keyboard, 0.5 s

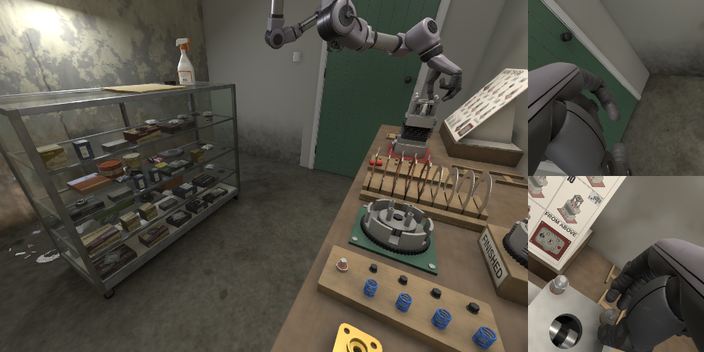R 631 106 837, 1 100 0, 86 -1 -51, 24, tips 15 27 124, 22 66 125, 5 67 126, -11 40 66, -27 38 60. L 425 -54 1535, 0 100 0, -94 0 -33, 13, tips 15 -27 109, 23 -66 110, 5 -43 74, -11 -40 66, -27 -37 59. Base. Camera 1143, 0 46 89, 100 -1 0

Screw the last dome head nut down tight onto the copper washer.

R> a2 r31 w6 q8 j5
